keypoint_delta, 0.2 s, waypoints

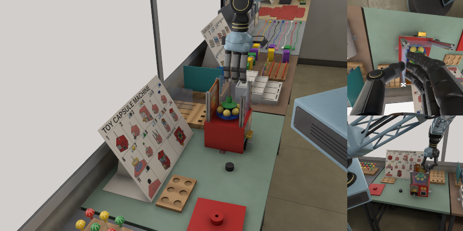R 211 524 1127, -5 99 -11, -38 -12 -92, 0, tips 0 -11 175, 30 9 177, 0 9 178, -30 9 178. Camera 785, -3 52 85, 100 7 0

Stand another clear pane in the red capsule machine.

R500511500500500500500500500t500518491i500491496m500489495r500490496
